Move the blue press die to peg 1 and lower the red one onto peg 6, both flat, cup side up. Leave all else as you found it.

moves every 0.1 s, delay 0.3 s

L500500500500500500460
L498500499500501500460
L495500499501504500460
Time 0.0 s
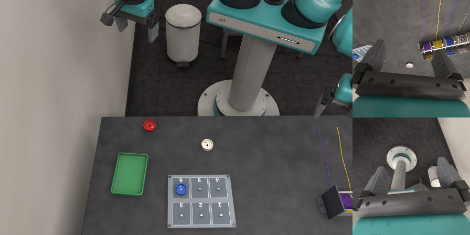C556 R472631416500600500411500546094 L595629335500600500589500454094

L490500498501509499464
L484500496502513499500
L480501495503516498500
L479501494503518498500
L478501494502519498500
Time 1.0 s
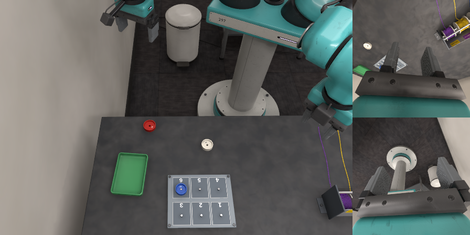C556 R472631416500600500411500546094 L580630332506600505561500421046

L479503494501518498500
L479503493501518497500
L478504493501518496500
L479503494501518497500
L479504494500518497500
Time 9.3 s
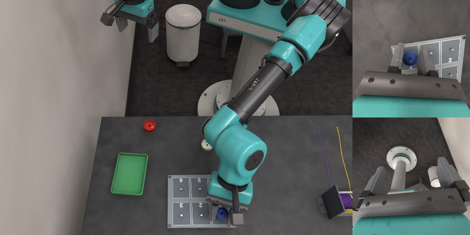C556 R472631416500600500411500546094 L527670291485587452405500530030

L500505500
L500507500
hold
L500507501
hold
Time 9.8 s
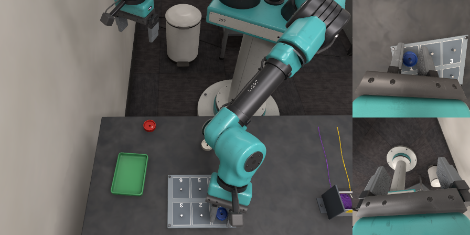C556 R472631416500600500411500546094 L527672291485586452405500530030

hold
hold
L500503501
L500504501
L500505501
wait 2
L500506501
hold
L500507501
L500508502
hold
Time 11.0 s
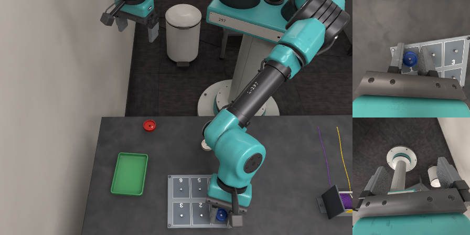C556 R472631416500600500411500546094 L527673291485586452405499530029

hold
L500509502
hold
L500510502
L500508502
hold
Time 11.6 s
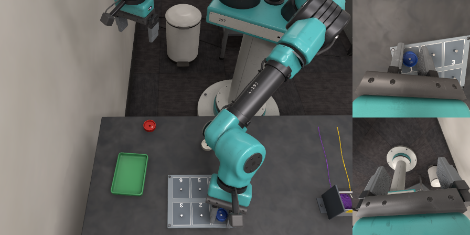C556 R472631416500600500411500546094 L527673291484586452405499530030

hold
L500500500500500500500
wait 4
L500500500500500500525
hold
hold
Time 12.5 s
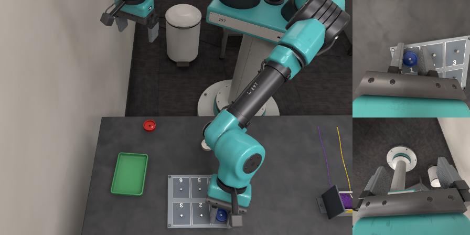C556 R472631416500600500411500546094 L527674291485586452405500530029

hold
hold
L500501500
L500502501
L500497501501500500500
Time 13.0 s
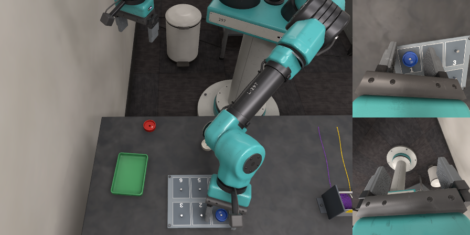C556 R472631416500600500411500546094 L527674291485586452405500530054

L500491501
L496485506500501500500
L491484512500502500500
L483485523500504500500
L475488535500507500500
L469490542500509500500
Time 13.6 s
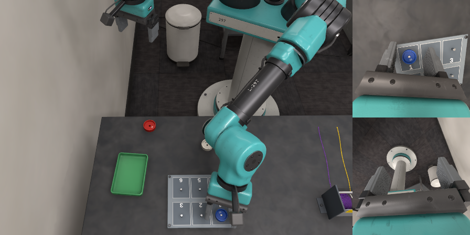C556 R472631416500600500411500546094 L526671292484586452405500530054

L468493543500509500500
L467495544501510500500
L468497544501510500500
L468498544500510500500
L469499544500509500500
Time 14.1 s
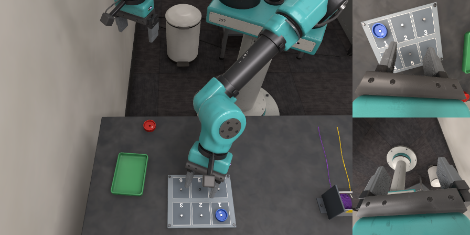C556 R472631416500600500411500546094 L513665311479586454409500542054

L468500545501509500500
L468500544501510500500
L468502544500510500500
L468503544500510500500
L471505540500509500500
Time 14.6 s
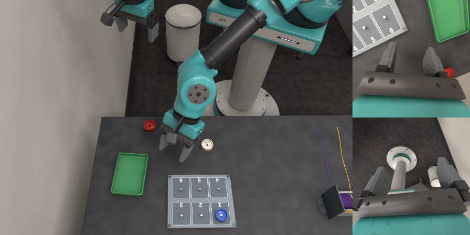C556 R472631416500600500411500546094 L496664335471587459418500558054

L474506535500508500500
L481507526501506501500
L489508516501504501500
L496506507
hold
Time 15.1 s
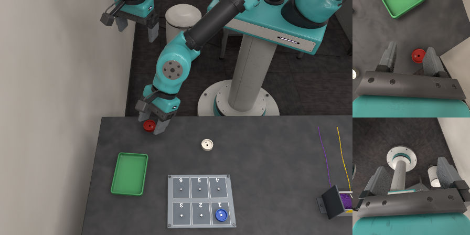C556 R472631416500600500411500546094 L480665358465587464429500571054

L500500500500500500500
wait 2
L500504499
L499510498
L499514498
L500515499499500500500
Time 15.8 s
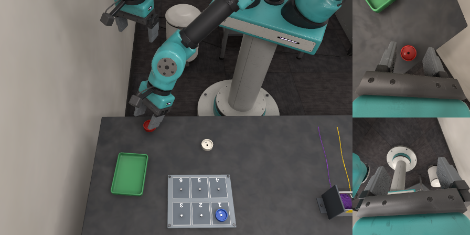C556 R472631416500600500411500546094 L477668362463587466432499573054

L500514500
L500509500
L500504499
hold
hold
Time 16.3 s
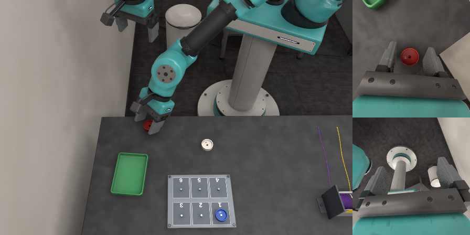C556 R472631416500600500411500546094 L477675362463586466432500573054

L500499500500500500474
hold
L500500500
hold
hold
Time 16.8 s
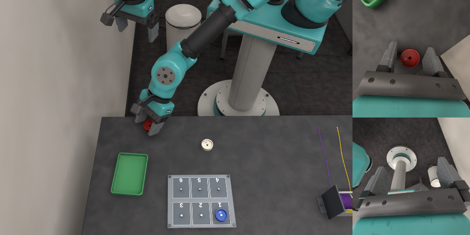C556 R472631416500600500411500546094 L477676361463586466432500573049

L500498500
L500494500
L500486500
L500480500
L502479495
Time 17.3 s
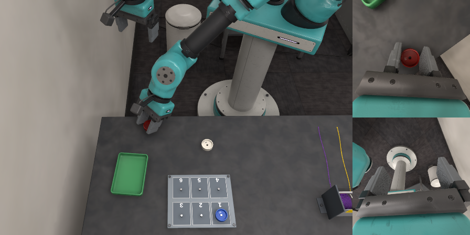C556 R472631416500600500411500546094 L477675361463586466432500573038

L506483489500499499500
L512486476500498499500
L517488463500497500500
L521491455500496500500
L522495454500495500500
